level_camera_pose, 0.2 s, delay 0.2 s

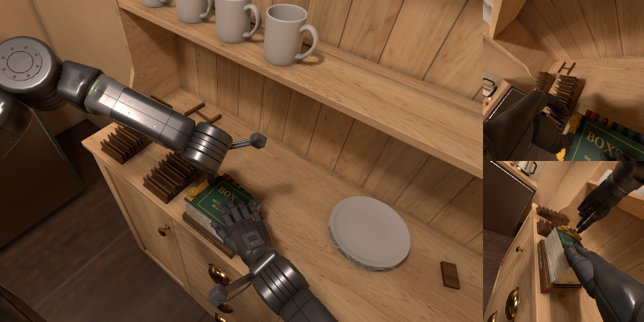R 12 661 310, -9 96 26, -35 -27 90, 30, tips 56 104 74, 27 144 97, 4 154 102, -18 145 97, -40 123 85. L -63 576 461, 0 100 0, 29 0 -96, 32, tips 15 -23 125, 24 -71 125, 7 -71 125, -10 -40 66, -21 -39 60. Base. Camera 726, 2 76 65, 100 -3 0
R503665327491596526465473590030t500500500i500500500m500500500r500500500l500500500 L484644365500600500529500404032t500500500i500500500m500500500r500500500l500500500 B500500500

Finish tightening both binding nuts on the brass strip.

R503668327492598519466479592015i501498503m499478518r500499501 L487645368499600500573500431033i501500500m500499500
